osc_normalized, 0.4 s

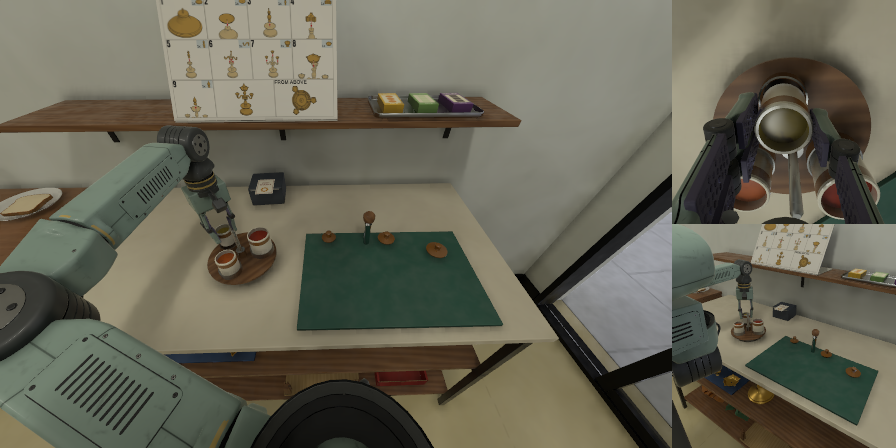R 688 341 100, 0 0 -100, 74 -67 0, 40. Base. Camera 239 5 553, 73 4 -68, 6 -100 0

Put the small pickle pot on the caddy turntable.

[0.000, 0.006, -0.091, 0.000, 0.000, 0.000, 0.98, 0.000, 0.000, 0.000]
